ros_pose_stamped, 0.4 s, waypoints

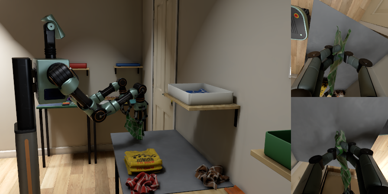R 594 -113 937, 11 14 -98, -99 10 -10, 0, tips 0 -4 146, 12 9 146, -12 5 147. L 595 143 939, 12 -14 -98, 99 11 10, 0, tips 0 7 145, 12 -5 145, -12 -3 147. Base. Camera -137 -1629 1413, 44 88 -18, 89 -45 1
right_pose: {position: {x: 0.5944, y: -0.1135, z: 0.9365}, orientation: {x: -0.669, y: 0.738, z: 0.013, w: 0.088}}
right_gripper: {position: 0.0000}
right_thumb: {thumb_x: 0.0000, thumb_y: -0.0041, thumb_z: 0.1456}
right_index: {index_x: 0.0115, index_y: 0.0085, index_z: 0.1459}
right_middle: {middle_x: -0.0115, middle_y: 0.0053, middle_z: 0.1470}
left_pose: {position: {x: 0.5955, y: 0.1431, z: 0.9395}, orientation: {x: 0.667, y: 0.740, z: -0.011, w: 0.090}}
left_gripper: {position: 0.0000}
left_thumb: {thumb_x: 0.0000, thumb_y: 0.0068, thumb_z: 0.1448}
left_index: {index_x: 0.0115, index_y: -0.0049, index_z: 0.1453}
left_middle: {middle_x: -0.0115, middle_y: -0.0032, middle_z: 0.1467}
base: {forward: 0.0000, left: 0.0000, turn_left: 0.000}

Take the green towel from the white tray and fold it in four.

right_pose: {position: {x: 0.6950, y: -0.1254, z: 0.9224}, orientation: {x: -0.666, y: 0.741, z: 0.017, w: 0.082}}
right_thumb: {thumb_x: 0.0000, thumb_y: 0.0217, thumb_z: 0.1292}
right_index: {index_x: 0.0115, index_y: -0.0101, index_z: 0.1365}
right_middle: {middle_x: -0.0115, middle_y: -0.0158, middle_z: 0.1354}
left_pose: {position: {x: 0.6946, y: 0.1422, z: 0.9228}, orientation: {x: 0.667, y: 0.741, z: -0.017, w: 0.079}}
left_thumb: {thumb_x: 0.0000, thumb_y: -0.0167, thumb_z: 0.1307}
left_index: {index_x: 0.0115, index_y: 0.0116, index_z: 0.1363}
left_middle: {middle_x: -0.0115, middle_y: 0.0176, middle_z: 0.1356}
base: {forward: 0.0001, left: 0.0001, turn_left: 0.000}
